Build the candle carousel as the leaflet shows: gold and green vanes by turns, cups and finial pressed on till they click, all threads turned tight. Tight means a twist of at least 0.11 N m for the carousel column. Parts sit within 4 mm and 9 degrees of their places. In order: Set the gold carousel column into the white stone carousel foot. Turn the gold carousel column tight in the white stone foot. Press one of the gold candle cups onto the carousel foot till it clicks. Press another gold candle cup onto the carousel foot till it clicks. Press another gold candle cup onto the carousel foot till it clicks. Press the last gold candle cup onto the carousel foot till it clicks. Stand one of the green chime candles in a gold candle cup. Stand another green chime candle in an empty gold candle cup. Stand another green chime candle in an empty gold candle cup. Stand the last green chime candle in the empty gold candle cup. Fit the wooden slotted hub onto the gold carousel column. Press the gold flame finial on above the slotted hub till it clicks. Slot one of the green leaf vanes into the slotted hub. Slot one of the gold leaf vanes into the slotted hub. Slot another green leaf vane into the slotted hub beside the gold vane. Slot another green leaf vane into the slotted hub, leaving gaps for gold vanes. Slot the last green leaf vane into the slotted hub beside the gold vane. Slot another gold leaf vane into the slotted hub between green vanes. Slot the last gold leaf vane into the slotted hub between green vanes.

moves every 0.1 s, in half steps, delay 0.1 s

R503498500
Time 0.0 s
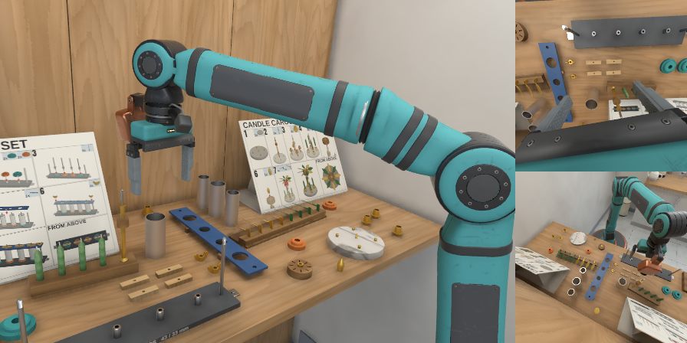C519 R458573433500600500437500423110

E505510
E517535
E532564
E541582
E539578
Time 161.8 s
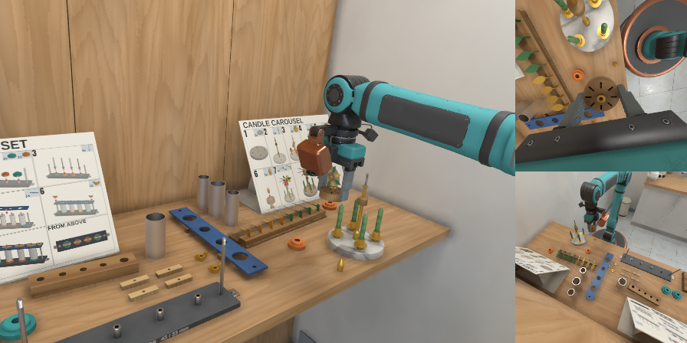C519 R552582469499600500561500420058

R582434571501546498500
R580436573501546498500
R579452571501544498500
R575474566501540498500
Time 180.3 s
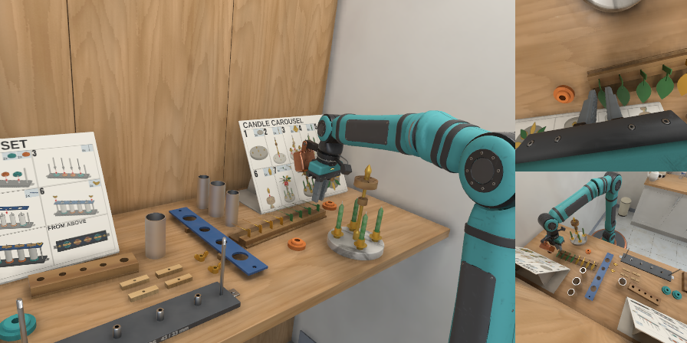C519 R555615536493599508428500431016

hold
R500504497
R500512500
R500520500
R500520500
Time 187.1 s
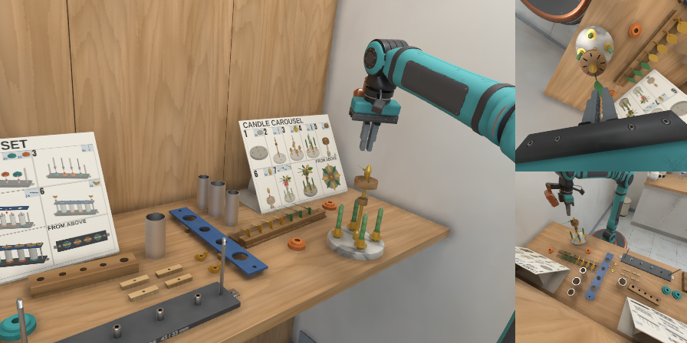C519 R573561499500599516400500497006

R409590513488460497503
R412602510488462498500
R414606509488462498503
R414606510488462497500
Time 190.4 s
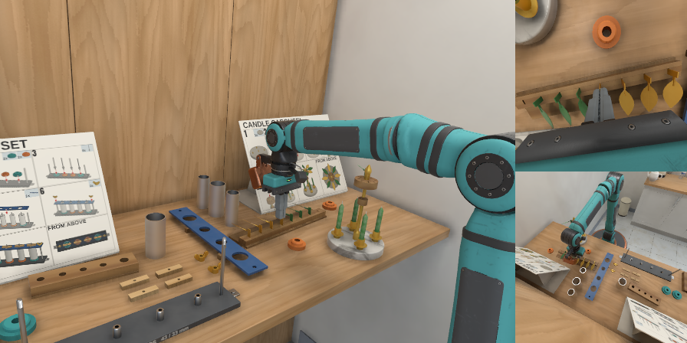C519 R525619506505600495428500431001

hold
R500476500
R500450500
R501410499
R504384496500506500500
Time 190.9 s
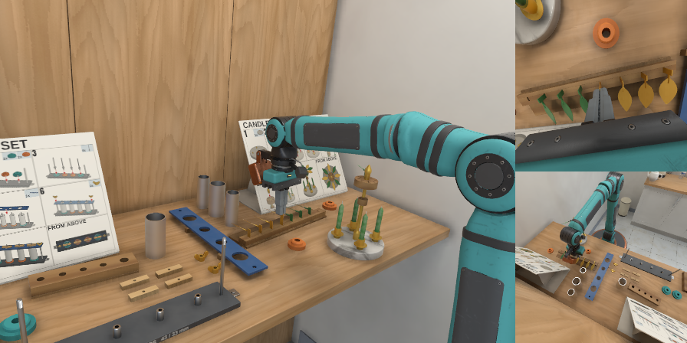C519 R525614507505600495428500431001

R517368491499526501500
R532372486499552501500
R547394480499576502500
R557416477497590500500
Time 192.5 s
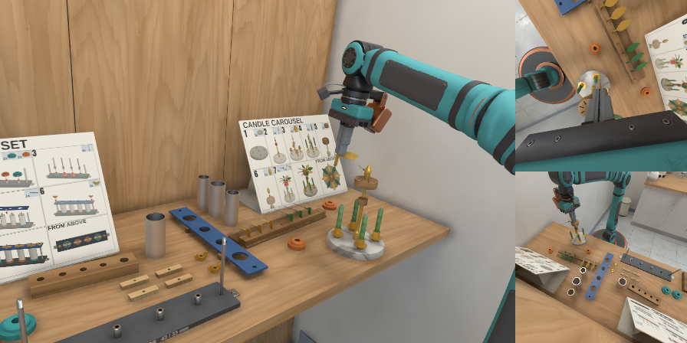C519 R559564494490600500463497593001

R562448478502598501500
R562448480502598500500
R562448479502598500500
R563452477500596500500
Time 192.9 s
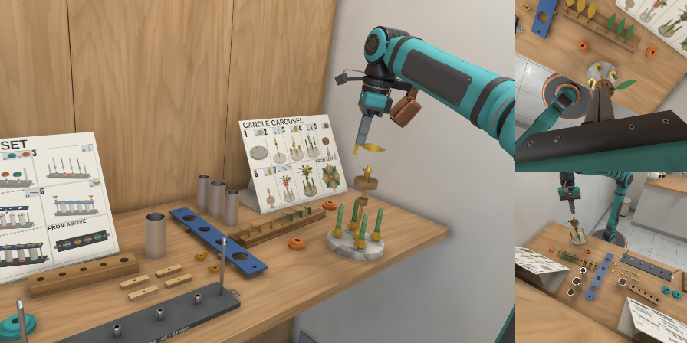C519 R569556491491599507521495598001

R560478478495590497500
R554512479489580494500
R537558483485554491500
R520592489484528493500
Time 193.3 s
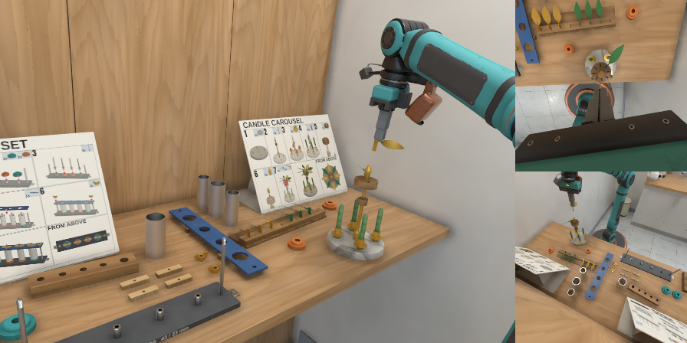C519 R579553487497600506568498574001

R507596493489508494500
R501578496
R501544496
hold
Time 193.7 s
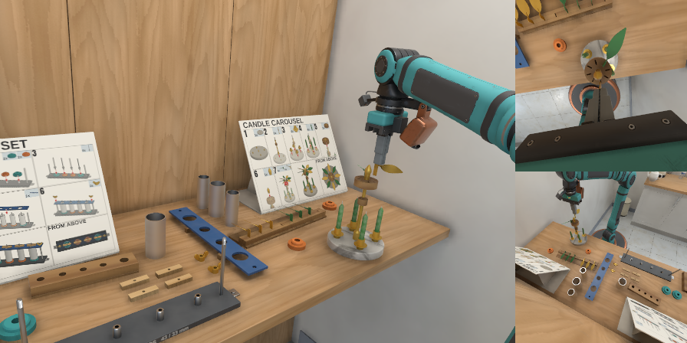C519 R581569487500600500573500569001

hold
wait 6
R501502499
R503506497499500501500
R501510496
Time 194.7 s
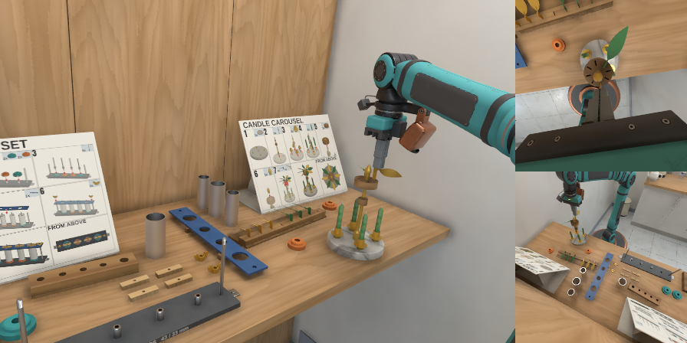C519 R581570487500600500573500569001

R501512496
R500512497
R501512499
R501510499
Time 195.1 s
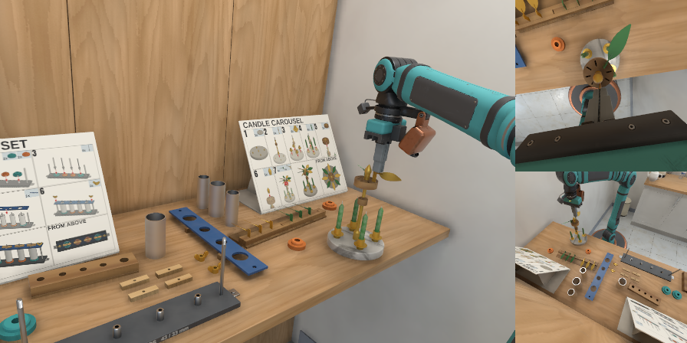C519 R581573486500600500573501569001

R501512499
R501510499
hold
R501502499
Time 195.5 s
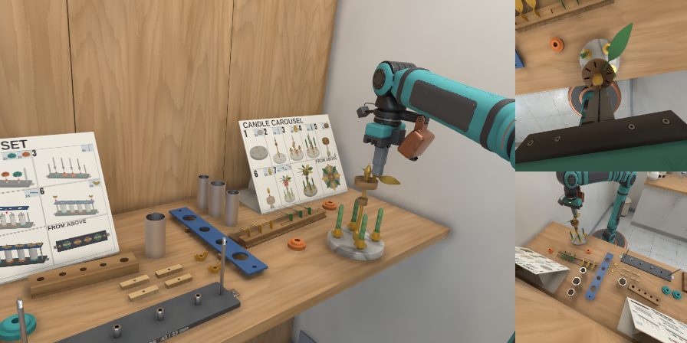C519 R581575487500600500573501569001

hold
hold
R500500497500500500510
R500500497500500500506
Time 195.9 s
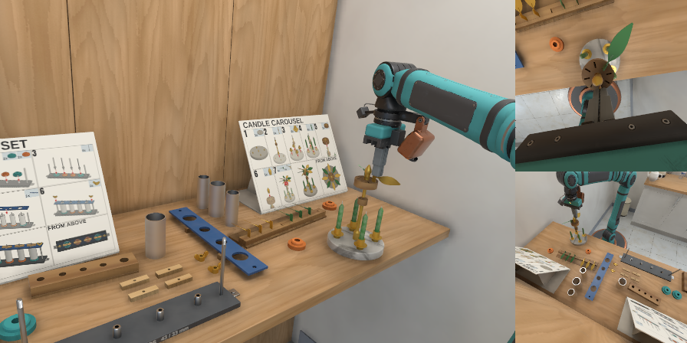C519 R581575487500600500573501569001

hold
hold
hold
hold
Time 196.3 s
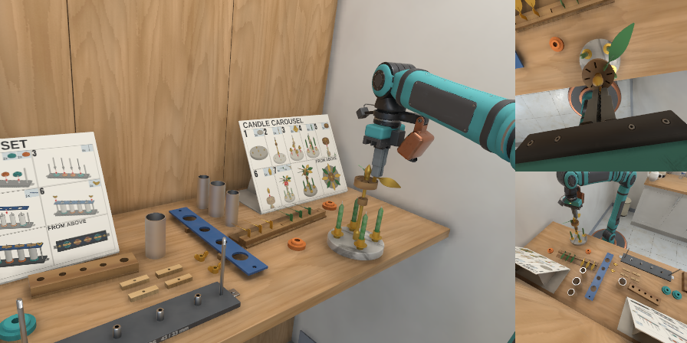C519 R580576486500600500573501569003

hold
R501480499
R499458501500500500504
R486430512
R468418528500500500504
R443442548
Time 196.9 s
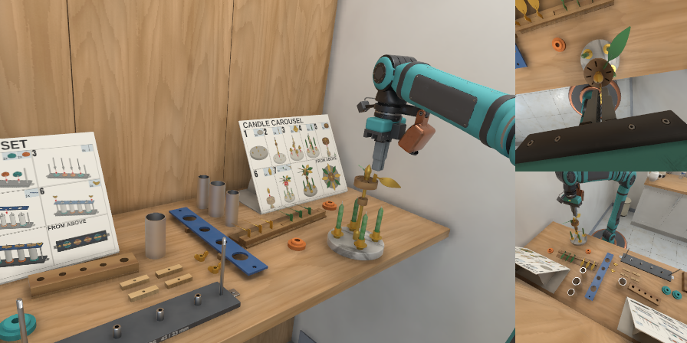C519 R580570487500600500573500569004

R422482564500500500503
R410522575
R409542576
R410550574
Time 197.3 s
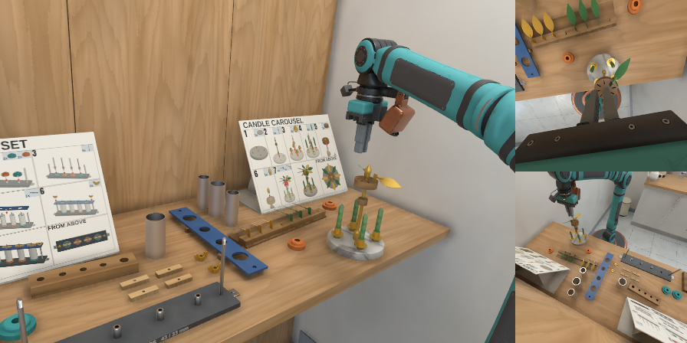C519 R568564497500600500573500569010

R411552573501498501505
R413556572
R417564567
R428578558
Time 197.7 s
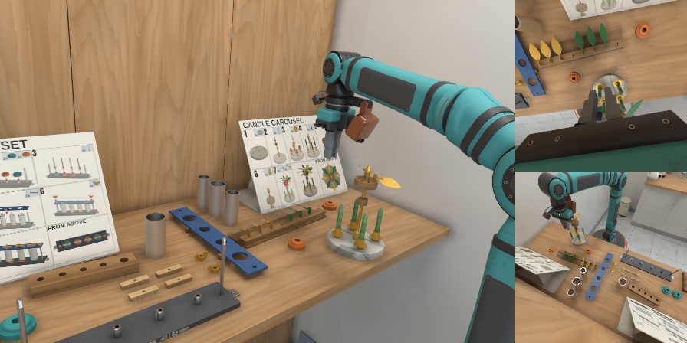C519 R552573511500600500572500569015

R441594546
R461608532
R476618519
R489622506
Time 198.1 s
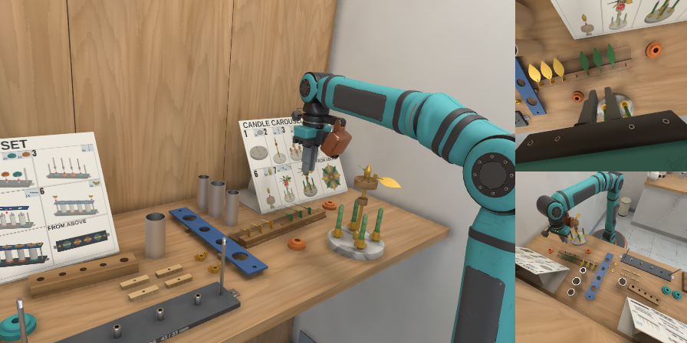C519 R541589520500600500572500569015

R497620500
R500600497
R501572499
R500538497
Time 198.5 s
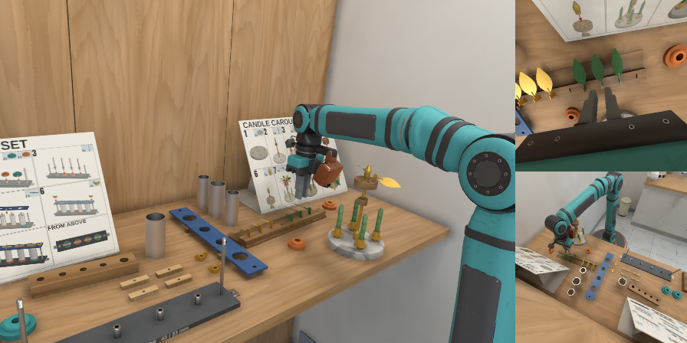C519 R540610521500600500572500569015

hold
hold
hold
hold
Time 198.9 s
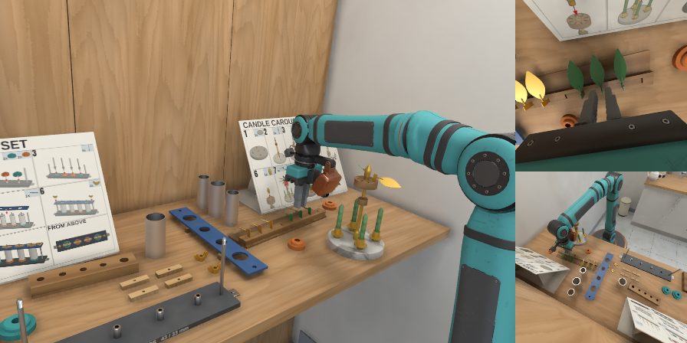C519 R540616521500600500572500569015

R501498499
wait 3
R500504497
R501512499
R501518499
R501516499
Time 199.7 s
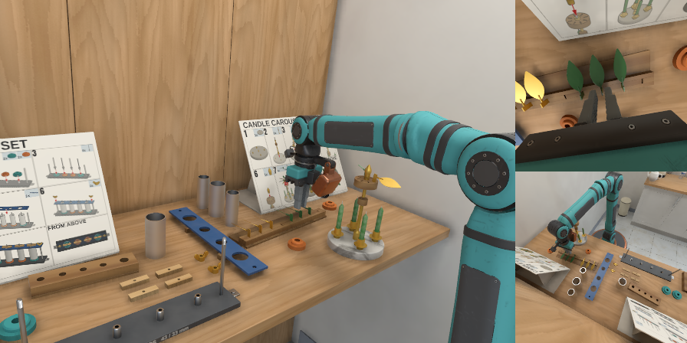C519 R540617521500600500572500569015

R500510497503500500500
hold
hold
R501498499500500500500
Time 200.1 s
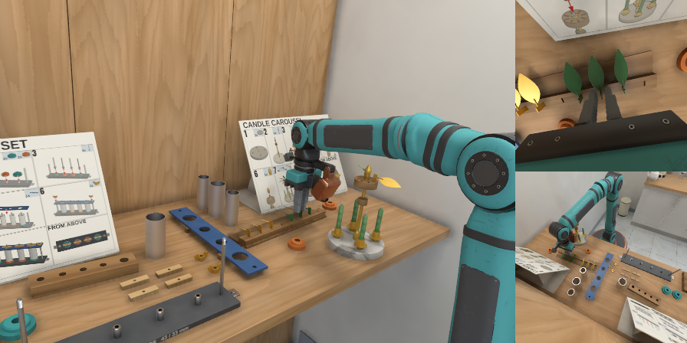C519 R540619521500600501572500569015

R501498499500500500485
hold
hold
hold
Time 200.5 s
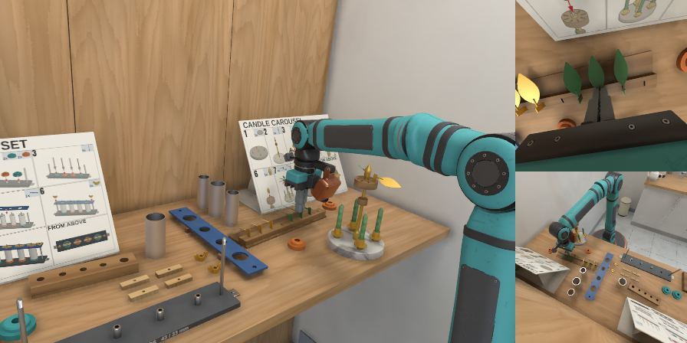C519 R540619521500600501572500569001

hold
hold
R500480497
R500458497
R500420497
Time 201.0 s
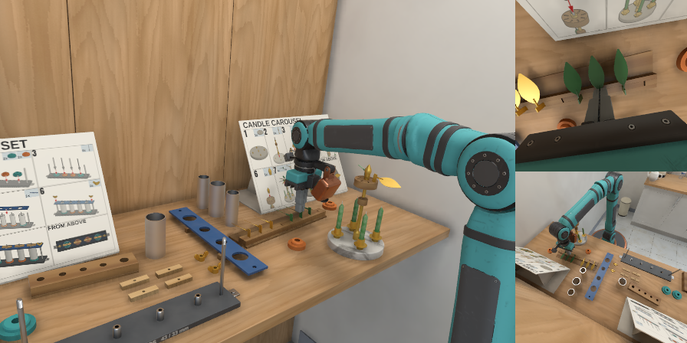C519 R540619521500600501572500569001

R501394496500496500500
R503376483500482500500
R504378467500464500500
R506398446501440501500
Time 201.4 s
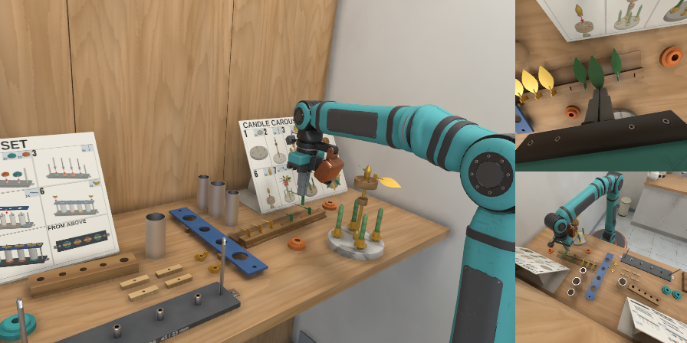C519 R540603521500600501570500572001

R508420433501424502500
R508442425501414502500
R508454423501410502500
R512460425499410503500
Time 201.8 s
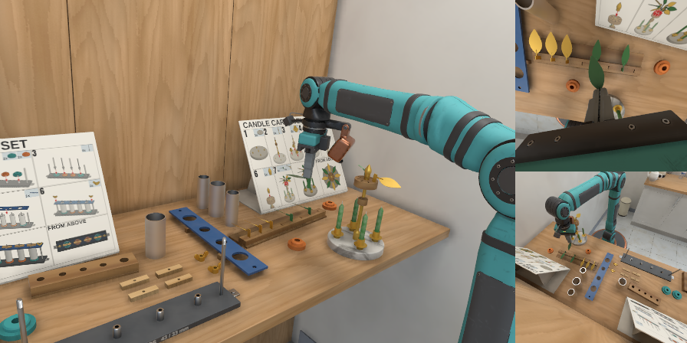C519 R541588511499600501536500593001

R518458426498410502500
R524458432498410502500
R531458435500410504500
R539458442499410504500
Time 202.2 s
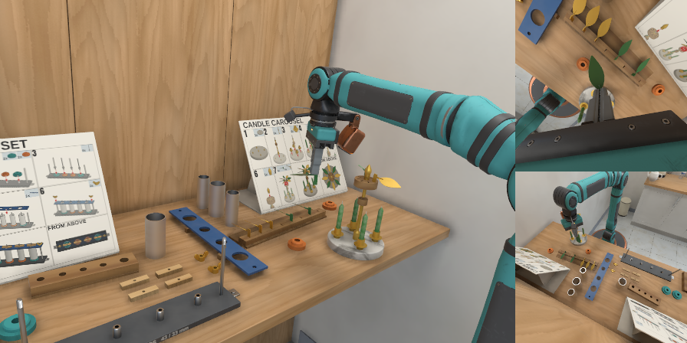C519 R544581498497600499482500598001

R551454449499410502500
R563452458499410502500
R576452467497410501500
R588450474496410502500
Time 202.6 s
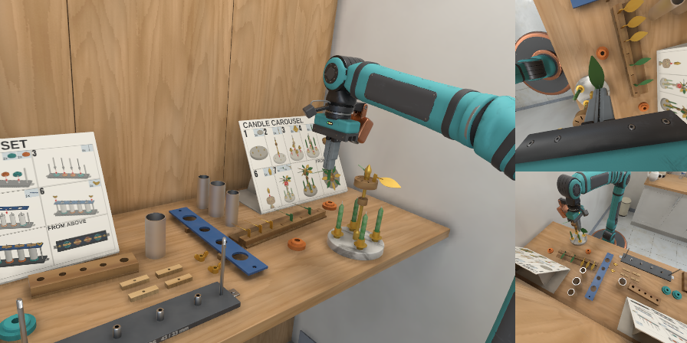C519 R552573489496600497433500574001

R595452480498410501500
R598468483498412501500
R594488483498418501500
R567516488498442499500
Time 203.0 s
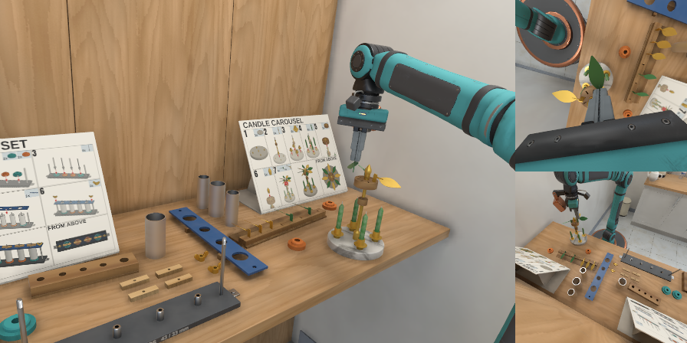C519 R567566485498600494404499529001

R535532494500468498500
R512530497
R504514498500498500500
R502502498500500500500
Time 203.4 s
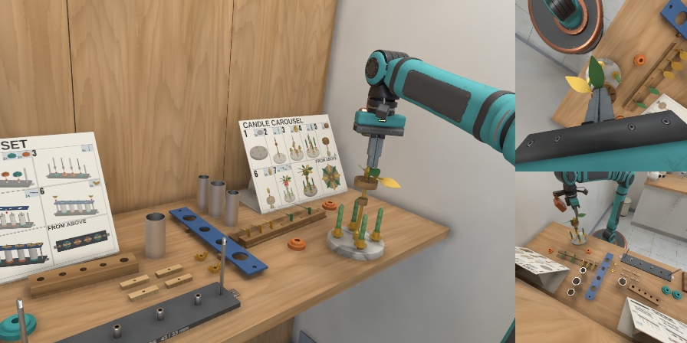C519 R576570484500600493400500503001

hold
hold
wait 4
R502502498
R500506498
